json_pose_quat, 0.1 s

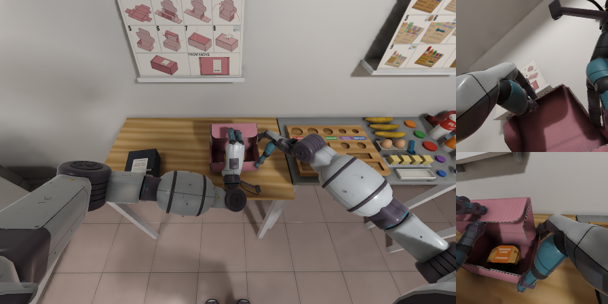R 647 -126 65, -1 62 -79, 100 0 -1, 119, tips 22 -15 151, 31 129 154, 6 127 156. L 640 -25 179, 99 5 -14, -14 0 -99, 0, tips 21 -47 153, 30 -66 154, 5 -69 155. Base. Head 0 52. Camera 129 0 719, 62 0 -79, 0 -100 0
{"right": {"position": [0.647, -0.126, 0.065], "rotation": [0.234, -0.669, -0.668, -0.226], "gripper": 0.119, "thumb": [0.022, -0.015, 0.151], "index": [0.031, 0.129, 0.154], "middle": [0.006, 0.127, 0.156]}, "left": {"position": [0.640, -0.025, 0.179], "rotation": [0.477, -0.547, 0.521, -0.450], "gripper": 0.000, "thumb": [0.021, -0.047, 0.153], "index": [0.030, -0.066, 0.154], "middle": [0.005, -0.069, 0.155]}, "base": [0.000, 0.000, 0.000], "head": [0.000, 0.907]}

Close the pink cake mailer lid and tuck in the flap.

{"right": {"position": [0.647, -0.126, 0.061], "rotation": [0.231, -0.668, -0.670, -0.229], "gripper": 0.108, "thumb": [0.019, 0.009, 0.156], "index": [0.032, 0.117, 0.157], "middle": [0.005, 0.114, 0.156]}, "left": {"position": [0.643, -0.025, 0.169], "rotation": [0.464, -0.556, 0.530, -0.441], "thumb": [0.024, -0.072, 0.142], "index": [0.029, -0.051, 0.147], "middle": [0.006, -0.055, 0.150]}, "head": [-0.002, 0.908]}
